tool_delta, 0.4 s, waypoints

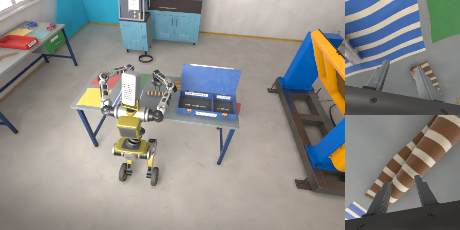R -134 1323 1606, 0 100 0, 79 0 -61, 46. L -351 1263 1595, 17 99 -3, 68 -10 73, 50. Base. Camera 1386, 2 73 68, 100 -2 0

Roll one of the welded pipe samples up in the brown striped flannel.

R475517500499500501500 L499500500 B500500500
